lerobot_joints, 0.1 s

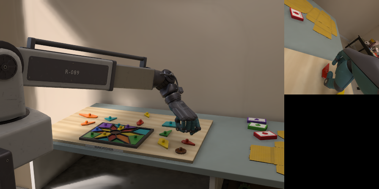R joints 13 78 177 -37 -82 98, 660 -258 48, 0 1 -100, -26 -97 -1, 9, tips 18 28 104, 18 67 105, 6 36 86, -9 32 78, -18 32 70. Torso joints 685. Base. Camera -396 -684 489, 83 49 -24, 51 -86 0
{"j1.pos": 13.3, "j2.pos": 78.0, "j3.pos": 176.7, "j4.pos": -37.0, "j5.pos": -81.6, "j6.pos": 98.4, "grip.pos": 9, "thumb_x.pos": 17.5, "thumb_y.pos": 27.8, "thumb_z.pos": 104.3, "index_x.pos": 17.6, "index_y.pos": 67.1, "index_z.pos": 105.3, "middle_x.pos": 6.3, "middle_y.pos": 36.0, "middle_z.pos": 86.4, "ring_x.pos": -8.7, "ring_y.pos": 31.7, "ring_z.pos": 78.2, "little_x.pos": -18.0, "little_y.pos": 32.1, "little_z.pos": 70.0, "t1.pos": 685.5, "forward.pos": 0.0, "left.pos": 0.0, "turn_left.pos": 0.0}

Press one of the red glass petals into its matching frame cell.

{"j1.pos": 13.4, "j2.pos": 77.3, "j3.pos": 180.9, "j4.pos": -37.2, "j5.pos": -81.4, "j6.pos": 99.4, "grip.pos": 9, "thumb_x.pos": 17.4, "thumb_y.pos": 28.0, "thumb_z.pos": 104.3, "index_x.pos": 17.4, "index_y.pos": 67.1, "index_z.pos": 104.6, "middle_x.pos": 6.7, "middle_y.pos": 35.8, "middle_z.pos": 86.3, "ring_x.pos": -8.7, "ring_y.pos": 31.5, "ring_z.pos": 77.7, "little_x.pos": -17.8, "little_y.pos": 32.5, "little_z.pos": 70.9, "t1.pos": 685.5, "forward.pos": 0.0, "left.pos": 0.0, "turn_left.pos": 0.0}
